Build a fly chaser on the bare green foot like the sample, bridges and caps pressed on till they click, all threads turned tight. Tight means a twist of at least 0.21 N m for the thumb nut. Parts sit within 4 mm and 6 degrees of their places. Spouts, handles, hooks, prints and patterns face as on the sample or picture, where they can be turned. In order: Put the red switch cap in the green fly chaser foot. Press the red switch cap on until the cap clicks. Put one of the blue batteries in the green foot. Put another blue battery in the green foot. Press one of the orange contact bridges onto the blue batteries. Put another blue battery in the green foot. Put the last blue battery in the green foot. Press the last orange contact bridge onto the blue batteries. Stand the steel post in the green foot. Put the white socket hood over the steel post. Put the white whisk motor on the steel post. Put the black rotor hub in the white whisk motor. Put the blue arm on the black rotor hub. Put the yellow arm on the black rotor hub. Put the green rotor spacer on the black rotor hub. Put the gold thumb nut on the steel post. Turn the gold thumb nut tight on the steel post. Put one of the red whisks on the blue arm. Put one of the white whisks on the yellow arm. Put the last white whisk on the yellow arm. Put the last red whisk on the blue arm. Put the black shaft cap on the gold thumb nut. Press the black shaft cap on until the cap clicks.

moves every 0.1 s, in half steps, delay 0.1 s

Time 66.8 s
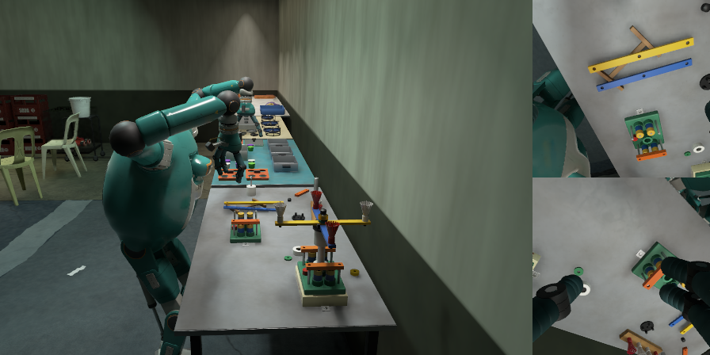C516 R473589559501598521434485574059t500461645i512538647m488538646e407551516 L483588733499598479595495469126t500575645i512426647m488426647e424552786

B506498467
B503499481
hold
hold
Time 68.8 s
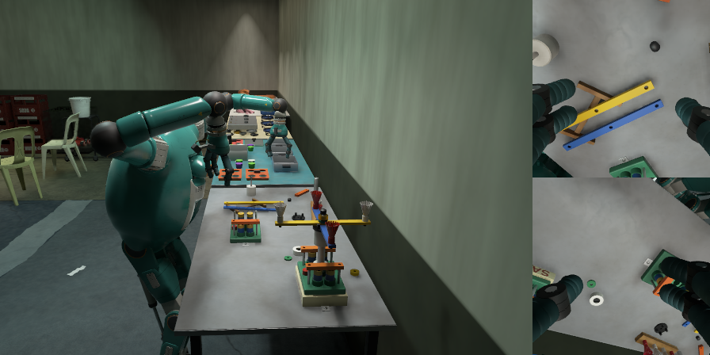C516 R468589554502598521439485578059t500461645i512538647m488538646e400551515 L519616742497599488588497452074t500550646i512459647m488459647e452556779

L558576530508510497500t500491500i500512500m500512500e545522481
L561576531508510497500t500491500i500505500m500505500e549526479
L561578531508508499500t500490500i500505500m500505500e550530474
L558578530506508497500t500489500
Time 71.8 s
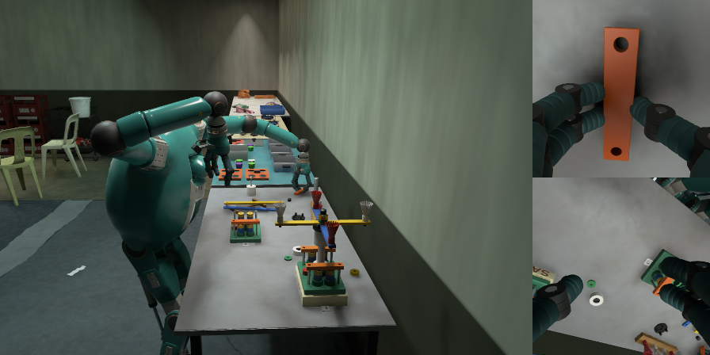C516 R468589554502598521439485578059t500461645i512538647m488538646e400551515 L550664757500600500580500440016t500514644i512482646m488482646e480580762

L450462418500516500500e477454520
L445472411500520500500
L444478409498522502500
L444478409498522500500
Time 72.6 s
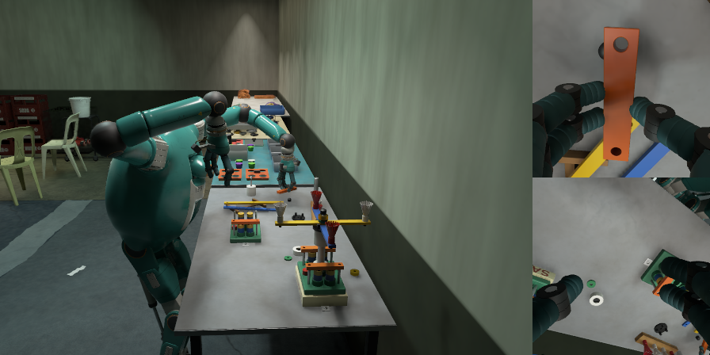C516 R468589554502598521439485578059t500461645i512538647m488538646e400551515 L526651718500600500557500418015t500514644i512482646m488482646e475568766

L444482407498522500500
L444482409500524500500
L444486409500524502500
L444484409498522502500
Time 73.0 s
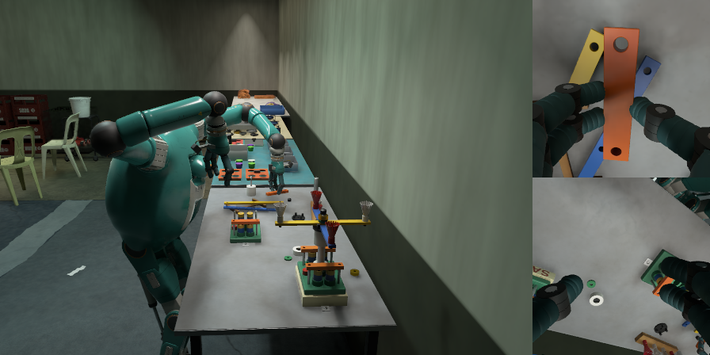C516 R468589554502598521439485578059t500461645i512538647m488538646e400551515 L513648698501600500542500409015t500514644i512482646m488482646e481567759

L444482409498522500500e537494448
L444482409500522500500e542492439
L444484407500524500500t500469482i500529486m500529486e542494431
L444486409498524502500e539498428
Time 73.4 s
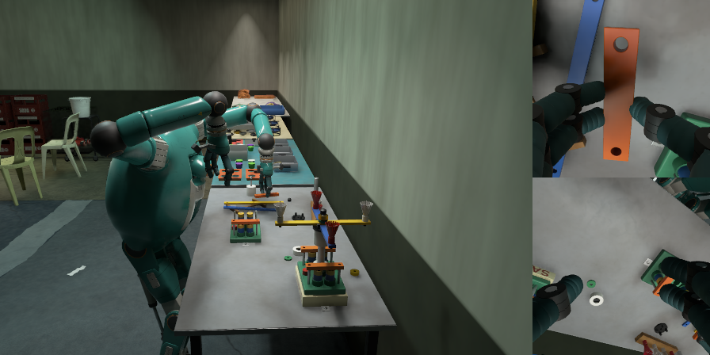C516 R468589554502598521439485578059t500461645i512538647m488538646e400551515 L502644680501600500528500404015t500514644i512482646m488482646e488566750

L446482408498522500500e536496420
L442488409498522500500e535500412
L444492409498518500500e530500407
L448500416500514502500
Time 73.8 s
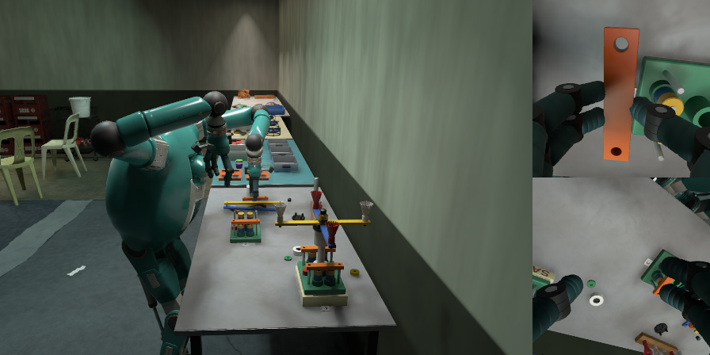C516 R468589554502598521439485578059t500461645i512538647m488538646e400551515 L490641660501600500511500401015t500514644i512482646m488482646e496565732

L462510440
L477516466498502500500
L491512485
hold
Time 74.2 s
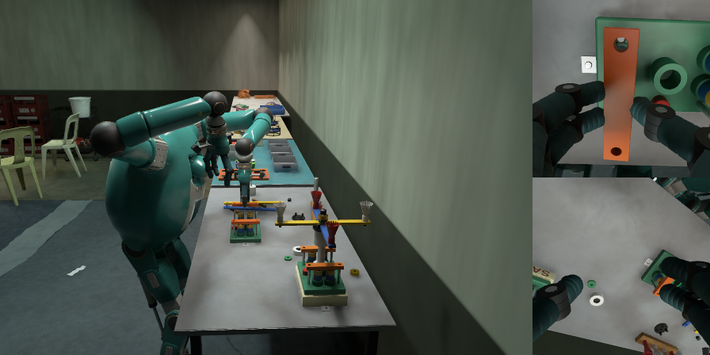C516 R468589553502598521439485578059t500461645i512538647m488538646e400551515 L482643646500600500504500400015t500514644i512482646m488482646e500567717

hold
L500500500
L500502500
L503506504506500501500
L505510505512498500500
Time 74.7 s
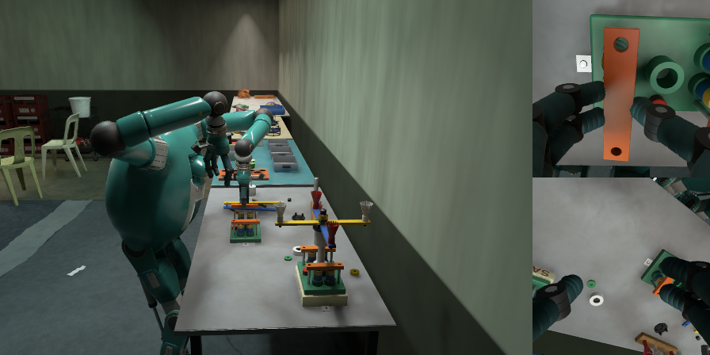C516 R468589554502598521439485578059t500461645i512538647m488538646e400551515 L481644646500600499504499400015t500514644i512482646m488482646e500568716

L505512503510498498500
L502514502506500499500
L500518502
L500520500
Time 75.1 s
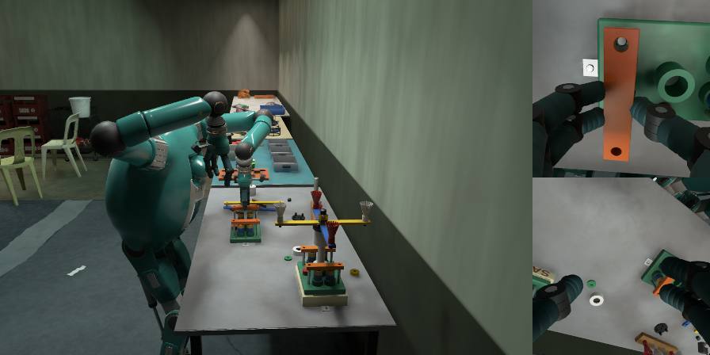C516 R468589554502598521439485578059t500461645i512538647m488538646e400551515 L482646647500600506505506400015t500514644i512482646m488482646e500568713

L500514500
hold
hold
hold
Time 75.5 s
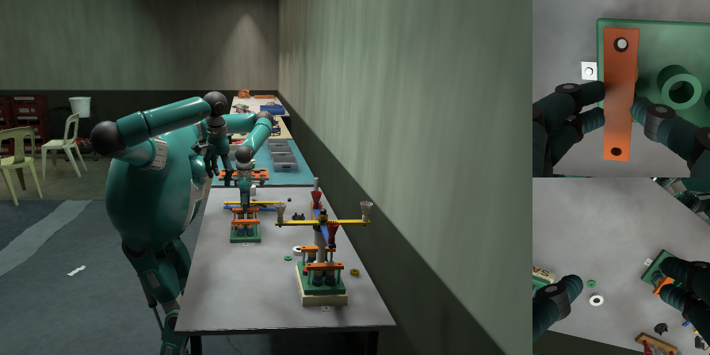C516 R468589554502598521439485578059t500461645i512538647m488538646e400551515 L482649647500600506505506400015t500514644i512482646m488482646e500570712

L500502500
L500506498t500470483m500529485
L500514500
L500518500
L500524500
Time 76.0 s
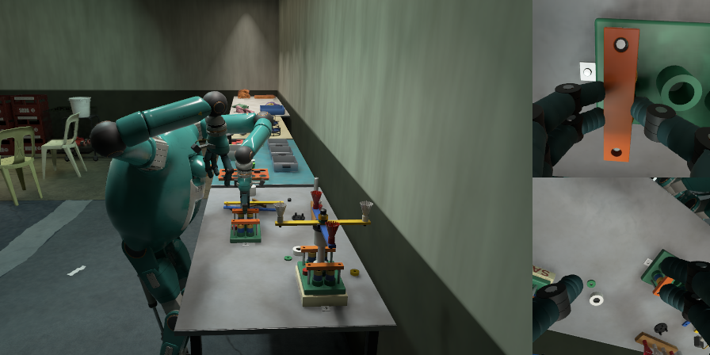C516 R468589554502598521439485578059t500461645i512538647m488538646e400551515 L482650647501600506505506400015t500514644i512482646m488482645e500571712

L500530500t500468480i500527488m500527488
L500528500
hold
hold
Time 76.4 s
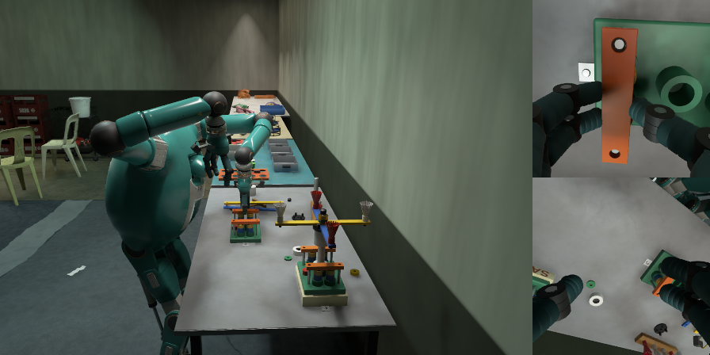C516 R468589554502598521439485578059t500461645i512538647m488538646e400551515 L482651646501600506505506400015t500513643i512481645m488481645e500571712

L498526502500500502500
hold
L500514502
L501504504
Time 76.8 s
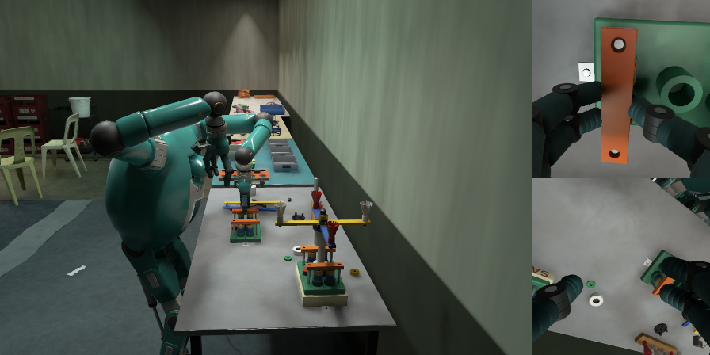C516 R468589554502598521439485578059t500461645i512538647m488538646e400551515 L482651646501600507505507400015t500513643i512481645m488481645e500571711

L500500502
L500496502
hold
hold
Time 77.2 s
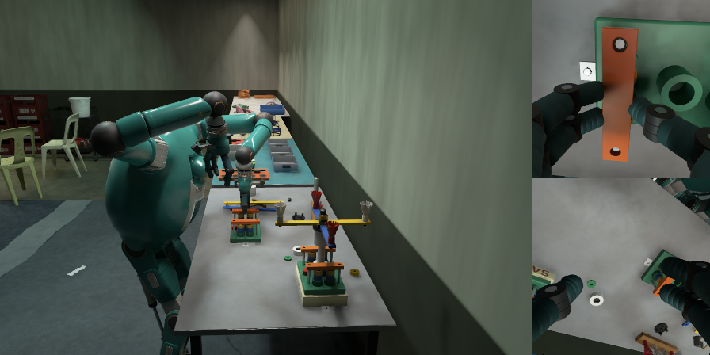C516 R468589554502598521439485578059t500461645i512538647m488538646e400551515 L482650647500600507505507400015t500514643i512481646m488481646e500571712

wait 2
Lt500475487i500521492m500521492
Lt500491497i500508498m500508498
Lt500501500i500499500m500499500
L500496502t500502500i500498500m500498500
L500484502t500502500i500497500m500497500
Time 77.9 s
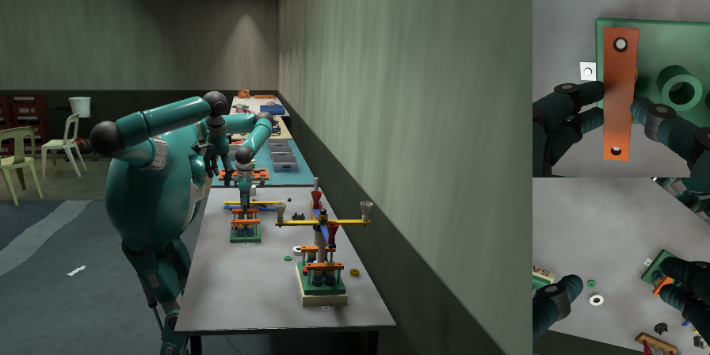C516 R468588554502598521439485578059t500461645i512538647m488538646e400551515 L482650647500600507505507400018t500516644i512481646m488481646e500571712

L505470505t500503499i500496500m500496500
L523462526500496500500t500510500i500493500m500493500
L544460551500494500500t500511501e487468563
L556466569500492500500e480470581
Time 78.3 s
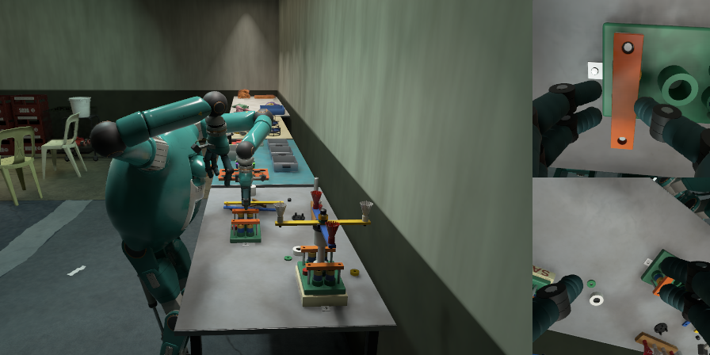C516 R468589553502598521439485578059t500461645i512538647m488538646e400551515 L484644649500600507506507400027t500520644i512476646m488476646e500567716

L557476579500488500500m500498500e476480588
L556486583500486500500
L556490583500486500500t500501500m500499500
L556490583498486500500
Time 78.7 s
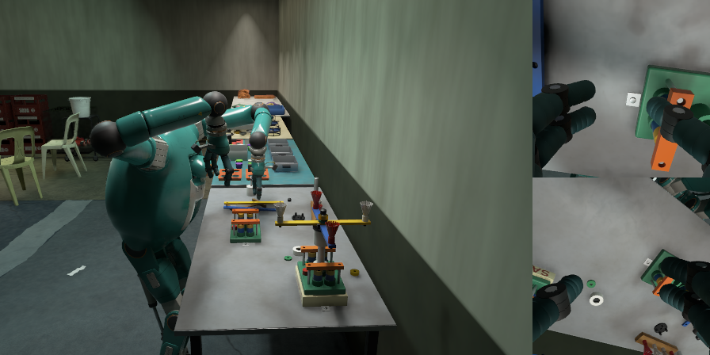C516 R468589554502598521439485578059t500461645i512538647m488538646e400551515 L497638666500600506515506401039t500528645i512472646m488473646e495563735

L556490585498486500500i500499500
L556490585500486498500
L555492585502486498500
L556492585500486500500e466492545
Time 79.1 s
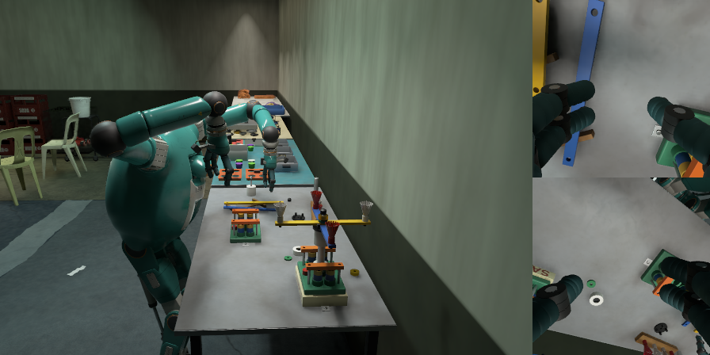C516 R468589554502598521439485578059t500461645i512538647m488538646e400551515 L509636684499600504525504403040t500529645i512472646m488472646e486562751

L558492583500486500500
L560490580500488498500
L562492580500486498500
L565492577500486500500
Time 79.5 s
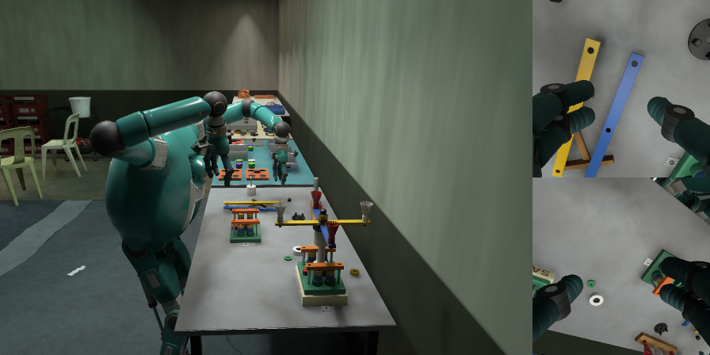C516 R468589554502598521439485578059t500461645i512538647m488538646e400551515 L522634702499600503535503406040t500529645i512472646m488472646e480561760

L569492575500486500500
L574492570500486498500
L579492565500486498500
L584494556500486498500
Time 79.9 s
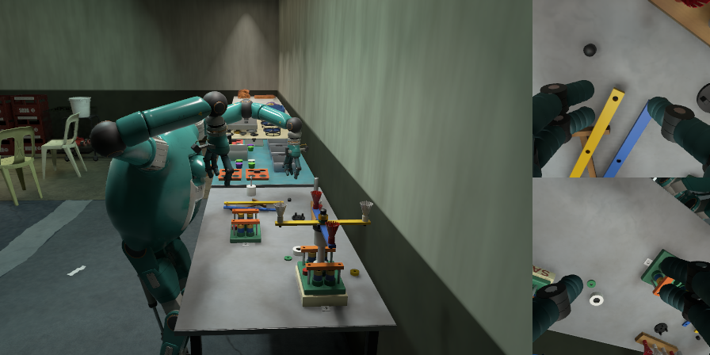C516 R468589554502598521439485578059t500461645i512538647m488538646e400551515 L537632718499600502545502411040t500529645i512472646m488472646e478563762

L586498547502488498500
L588506535502490498500
L586510523502492498500
L565516510
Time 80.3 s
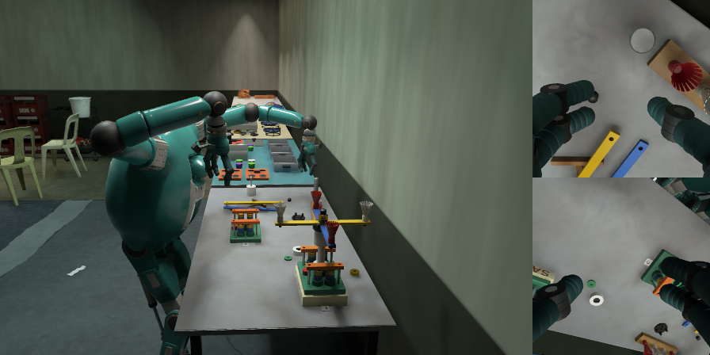C516 R468589554502598521439485578059t500461645i512538647m488538646e400551515 L556631729499600501553501415040t500529645i512472646m488472646e486567753

L539516501502498500500
L518512497
hold
hold
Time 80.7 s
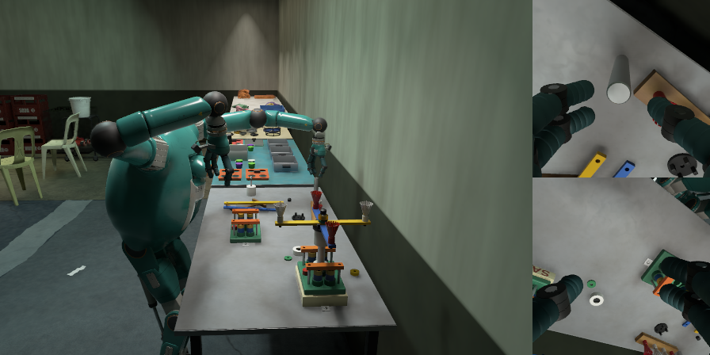C516 R468589554502598521439485578059t500461645i512538647m488538646e400551515 L565634730499600501555502416040t500529645i512472646m488472646e493571743

hold
L500510500t500496500i500504500m500504500
L500520502
L500532502t500496500i500504500m500504500
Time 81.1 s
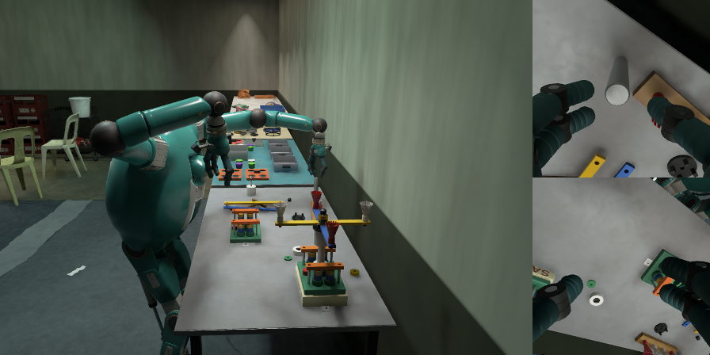C516 R468589554502598521439485578059t500461645i512538647m488538646e400551515 L565635730500600502555502416039t500529645i512472646m488472646e492572743

L500536500t500496500i500504500m500504500
L500532500498500498500t500496500i500504500m500504500
L500522500t500496500i500504500m500504500
Lt500496500i500504500m500504500
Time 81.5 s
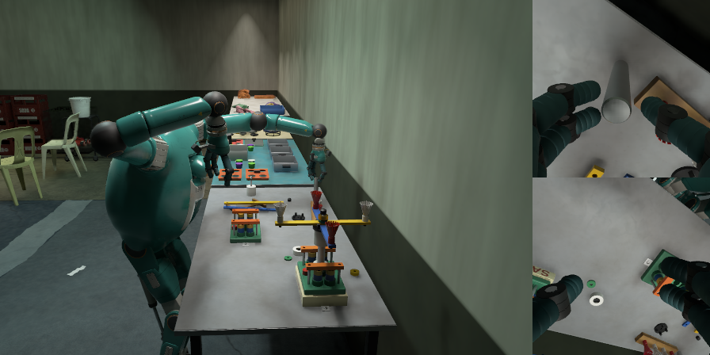C516 R468589554502598521439485578059t500461645i512538647m488538646e400551515 L565642730500600501555501416029t500523645i512477646m488477646e493575743

L500502498t500496500i500504500m500504500
Lt500496500i500504500m500504500
Lt500496500i500504500m500504500
Lt500496500i500504500m500504500
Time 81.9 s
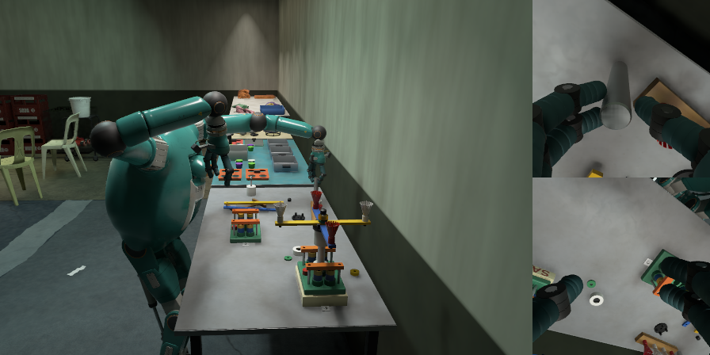C516 R468589554502598521439485578059t500461645i512538647m488538646e400551515 L565643730500600501555501416020t500519645i512481646m488482646e493576743

Lt500496500i500504500m500504500
Lt500501500i500499500m500499500
Lt500487494i500510496m500510496
L498498500t500474486i500520491m500520491
L494486501t500466478i500527486m500527486e496482509
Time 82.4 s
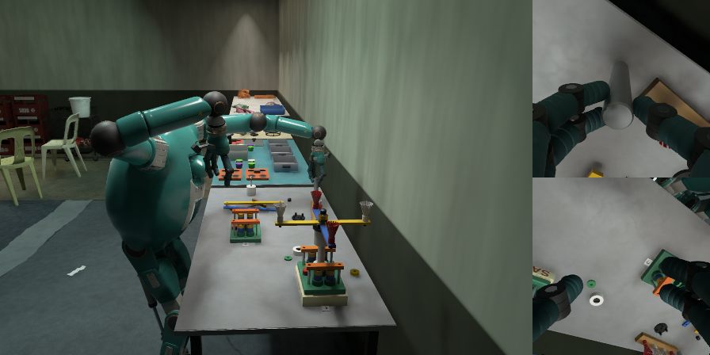C516 R468589554502598521439485578059t500461645i512538647m488538646e400551515 L565643730500600501555501416015t500516645i512484646m488484646e493576743

L484470501t500468480
L456458492500502500500i500527487m500527487
L429452479500506500500t500470482
L414458465500508500500
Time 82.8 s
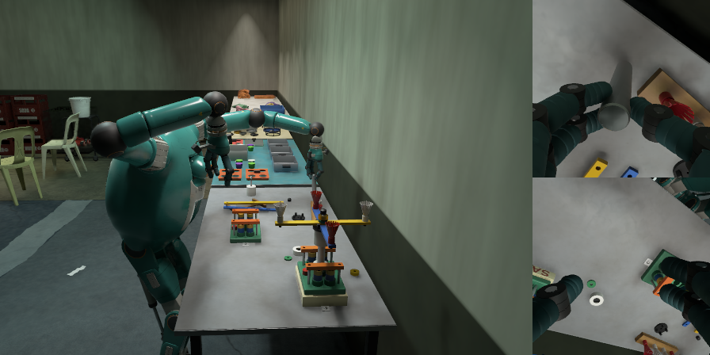C516 R468589554502598521439485578059t500461645i512538647m488538646e400551515 L561638729500600501554501416010t500513643i512485646m488485646e489570749

L414464451498510500500
L418470440498512502500
L422472431498512502500
L425476426498512502500
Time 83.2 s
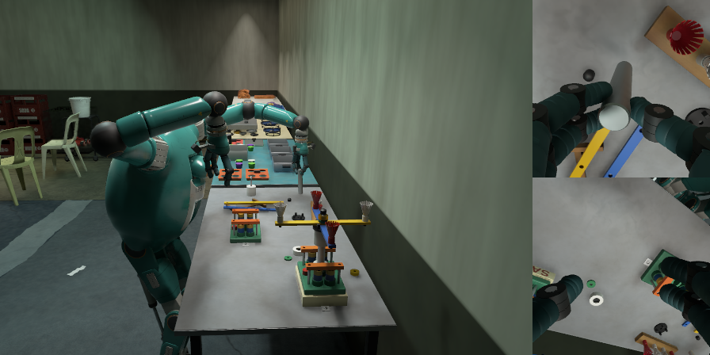C516 R468589554502598521439485578059t500461645i512538647m488538646e400551515 L542630720501600501548501412010t500513643i512485646m488485646e480562760

L430476421498512500500
L436478418500512500500e507480484
L439476414500512502500e514476475
L441476411498512502500
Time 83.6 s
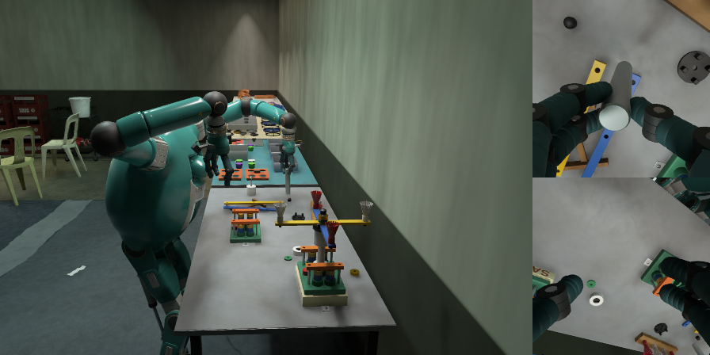C516 R468589554502598521439485578059t500461645i512538647m488538646e400551515 L527625703501600501539501408010t500513643i512485646m488485646e479558760

L445478411498514502500
L447478410498514502500
L449476410498512500500
L449476410500512500500
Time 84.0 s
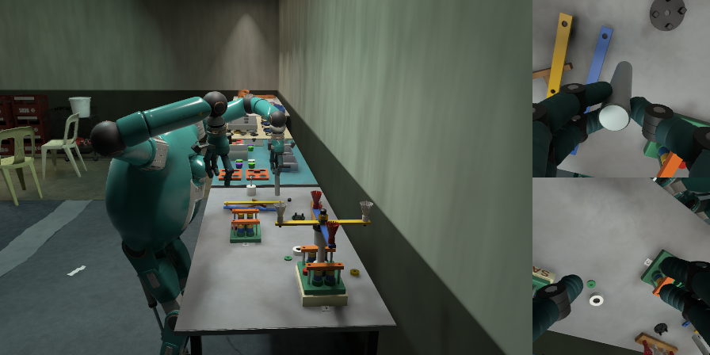C516 R468589554502598521439485578059t500461645i512538647m488538646e400551515 L514620684500600501530501405010t500513643i512485646m488485646e484555751

L448476408500512500500e530480433
L450478408498512502500e527478428
L451478409498512502500
L451480409498512500500
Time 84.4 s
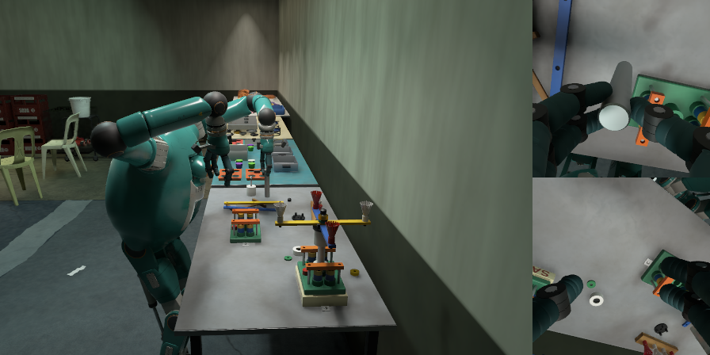C516 R468589554502598521439485578059t500461645i512538647m488538646e400551515 L503615664500600501521501402010t500513643i512485646m488485646e491551737

L449486410498512500500
L445500411500512500500
L445518415500512500500
L455546431498510500500e511514427
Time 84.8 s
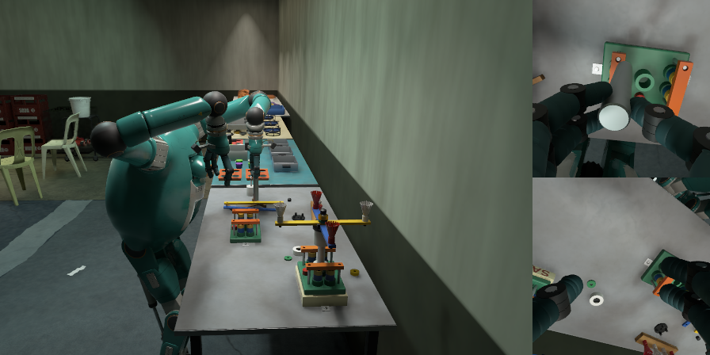C516 R468589554502598521439485578059t500461645i512538647m488538646e400551515 L491612644500600501512501401010t500513643i512485646m488485646e495549718

L465566454498508500500
L479562475i500527486m500527486
L490544492
L498522498
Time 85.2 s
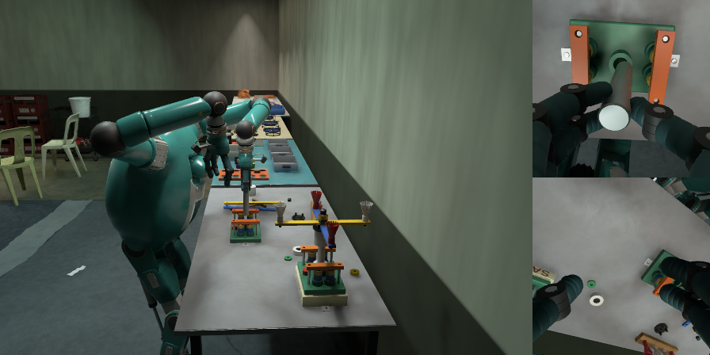C516 R468589554502598521439485578059t500461645i512538647m488538646e400551515 L483624633500600501507501400010t500513643i512485646m488485646e497553705

hold
hold
hold
L500504500506500501500
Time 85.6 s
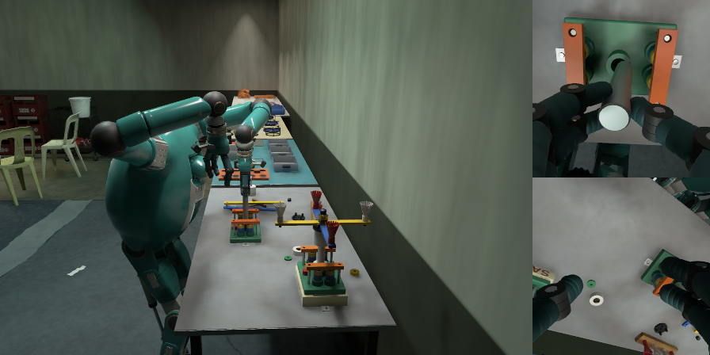C516 R468589554502598521439485578059t500461645i512538647m488538646e400551515 L483627633500600500507500400010t500513643i512485646m488485646e498555704

L500508498513500502500
L499510496510500500500
L500512498506500499500
L500520500504500499500
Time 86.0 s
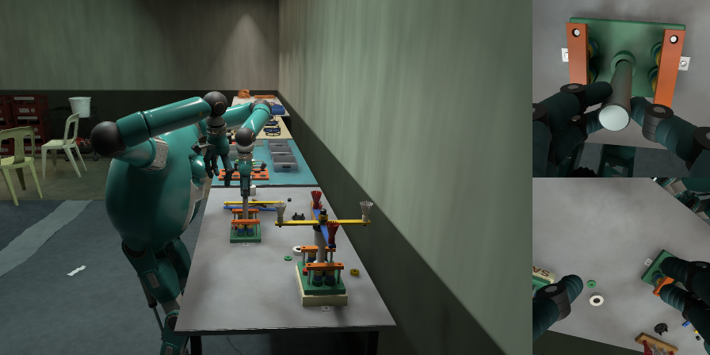C516 R468589553502598521439485578059t500461645i512538647m488538646e400551515 L483629632500600507507507400010t500513643i512485646m488485646e497555700

L500524500t500471483m500528486
L500518500
hold
hold
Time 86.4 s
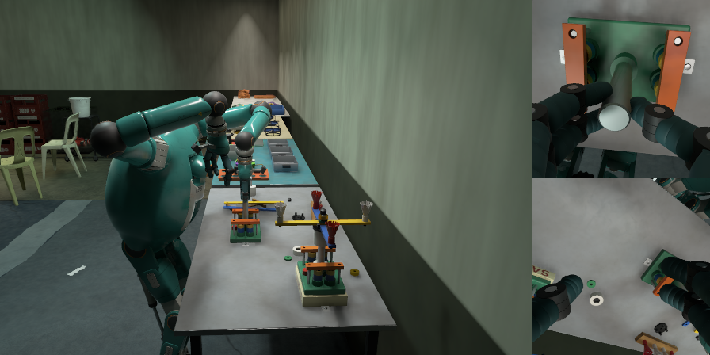C516 R468589554502598521439485578059t500461645i512538647m488538646e400551515 L483632632500600508507508401010t500513643i512485645m488486646e498557699

hold
L500518500
L500532500
L498540502
L500542502
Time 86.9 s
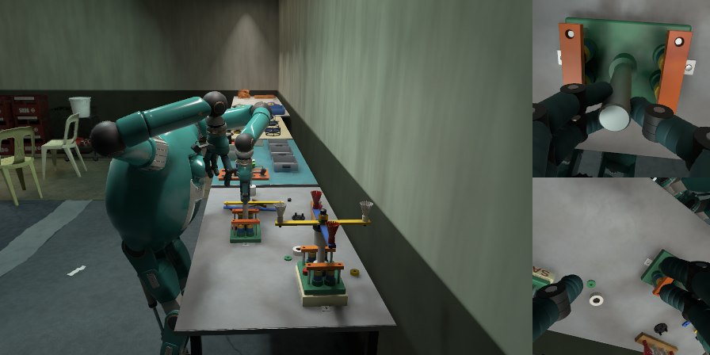C516 R468589554502598521439485578059t500461645i512538647m488538646e400551515 L483635632500600508507508401010t500513643i512485645m488486646e498559698

L500536502
L500528502
L498512502t500469481i500526488m500526487
L500504502
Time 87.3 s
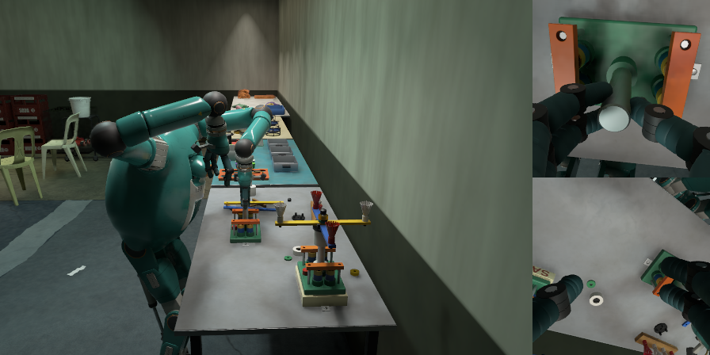C516 R468589554502598521439485578059t500461645i512538647m488538646e400551515 L483639632500600508507508401010t500513643i512485645m488486645e499562698

L500502502
hold
hold
hold
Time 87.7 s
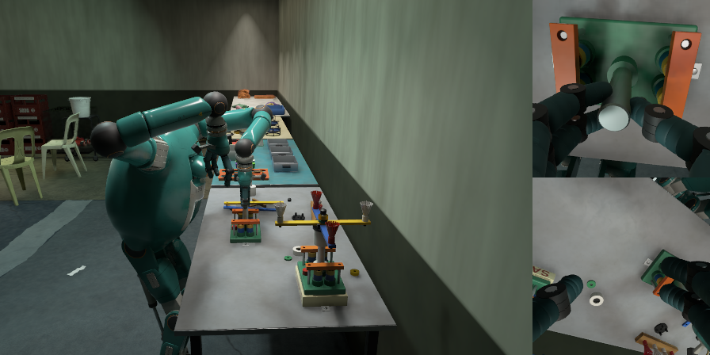C516 R468589554502598521439485578059t500461645i512538647m488538646e400551515 L483639632500600508507508401010t500513643i512485646m488485646e499562698

R502486502 Lt500476487i500520491m500520491
R511476506500502500500 Lt500491497i500507498m500507498
R536500520498506500500 L500502502t500501500i500499500m500499500
R561536533496512501500 L500500502t500502500i500498500m500498500
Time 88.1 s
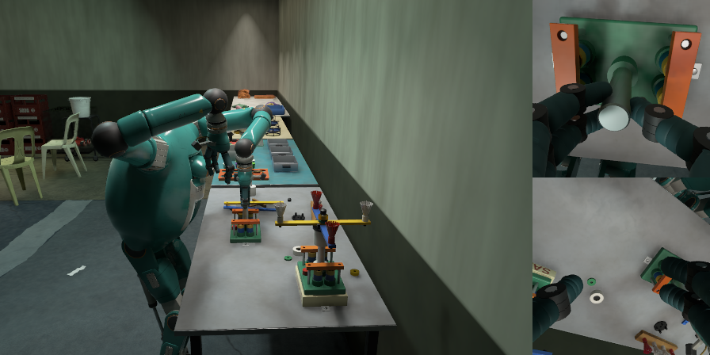C516 R469586554502598521440485578059t500461645i512538647m488538646e402551515 L483639632500600508507508401011t500513644i512485646m488485646e499561698

R570560540496520501500 L500488502t500503500i500497500m500497500
R568568540494526501500 L501470504t500503500i500496500m500496500
R564572539492528501500 L501444518498496500500t500514500i500488500m500487500
R564574539494528501500 L503430536498490502500t500525500i500481500m500480500e491452549
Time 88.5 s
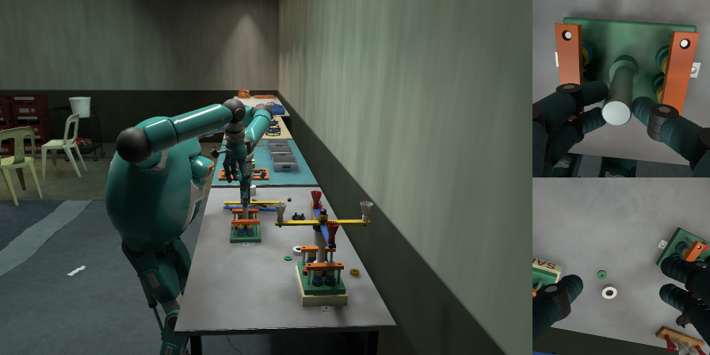C516 R485599563504599516454488588059t500461645i512538647m488538646e423557515 L483635633500600508507508401020t500518644i512481646m488481646e498558701

R564574539494528501500 L504432556498480502500
R564576537494528501500 L505442568497470505500t500512501i500489500
R566576537494528501500e576532527 L506452576497464507500t500503501m500496500
R566574537494528501500e575530533 L506458578497464505500t500499501
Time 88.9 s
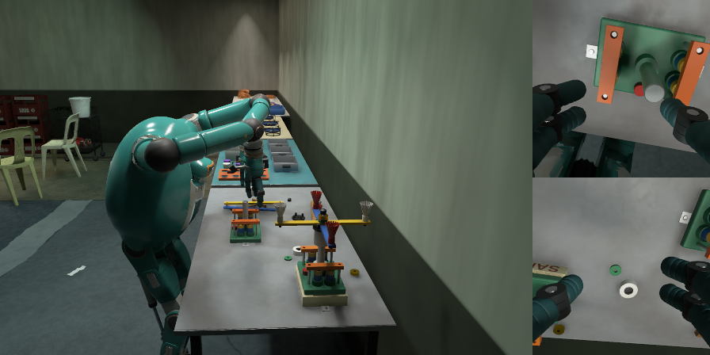C516 R497614570504599511471491595059t500461645i512538647m488538646e436563518 L484622644497600506521506402059t500540645i512464646m488464646e496551713

R564572537494528503500 L506462578497466505500
R562574537494528503500 L506462578497466505500
R564576537494526503500 L506464578497466505500
R564576537494526503500 L506464578497466505500
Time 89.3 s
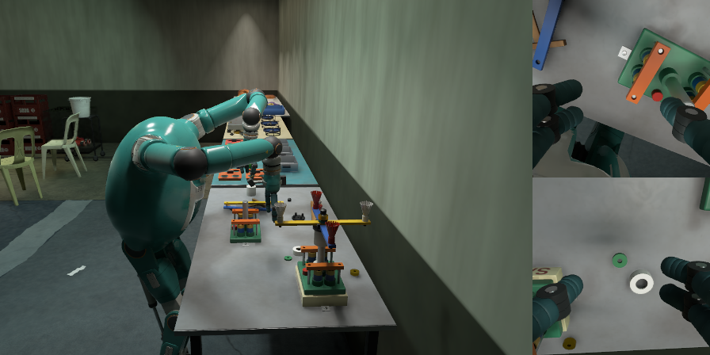C516 R511630578503600506492495600059t500461645i512538647m488538646e453571526 L485613661493600501546504411060t500539646i512463646m488462646e490547734

R563576535494528503500 L507464580497464505500
R561578535494528503500 L507464580496464503500e436488583
R557578532496524503500 L504464579496466503500
R550576529498518502500 L504462579496466503500
